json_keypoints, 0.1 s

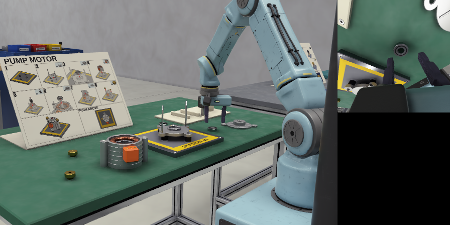R 522 -195 45, 0 -1 -100, -69 -72 0, 48. Camera -304 899 382, 66 -71 -23, -73 -69 2
{"arm": {"points": [521.8, -194.8, 164.8, 546.0, -170.8, 44.8, 498.5, -220.1, 44.8]}}

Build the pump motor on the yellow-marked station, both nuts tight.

{"arm": {"points": [521.7, -194.8, 163.8, 544.9, -171.9, 43.8, 499.5, -219.0, 43.8]}}
